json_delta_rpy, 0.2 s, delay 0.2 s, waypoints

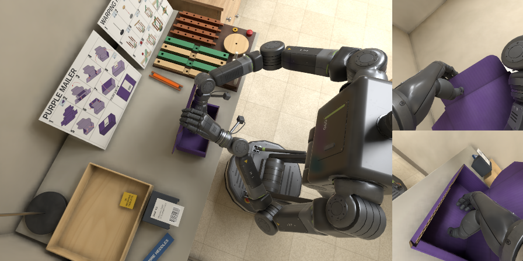R 490 -31 17, 1 0 -100, -2 100 0, 62, tips 15 8 124, 21 88 125, 4 83 125, -13 86 121, -27 87 110. L 526 29 235, 94 -14 -32, -32 5 -95, 14, tips 15 -35 125, 21 -70 126, 4 -58 126, -13 -60 122, -28 -70 109. Base. Camera 400 316 999, 9 -30 -95, -95 -30 0

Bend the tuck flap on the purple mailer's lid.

{"right": {"position": {"x": -2.7, "y": -3.1, "z": -15.2}, "rotation": {"roll": -0.1, "pitch": 0.4, "yaw": 0.4}, "grip": 0.63, "thumb": {"thumb_x": -0.6, "thumb_y": 2.0, "thumb_z": 0.6}, "index": {"index_x": 0.3, "index_y": -2.5, "index_z": 0.8}, "middle": {"middle_x": 0.3, "middle_y": 1.1, "middle_z": 0.8}, "ring": {"ring_x": 0.0, "ring_y": 0.2, "ring_z": 0.0}, "little": {"little_x": -0.5, "little_y": 1.0, "little_z": -0.9}}, "left": {"position": {"x": 30.1, "y": 0.1, "z": -34.9}, "rotation": {"roll": -1.0, "pitch": -5.4, "yaw": 0.0}, "grip": 0.00, "thumb": {"thumb_x": 4.4, "thumb_y": -34.2, "thumb_z": -16.7}, "index": {"index_x": -0.9, "index_y": 22.9, "index_z": -7.3}, "middle": {"middle_x": 0.0, "middle_y": 10.1, "middle_z": -4.6}, "ring": {"ring_x": 1.1, "ring_y": 6.9, "ring_z": -2.2}, "little": {"little_x": 0.9, "little_y": 3.0, "little_z": 0.0}}, "base": {"forward": 0.0, "left": -0.1, "turn_left": 0.0}}
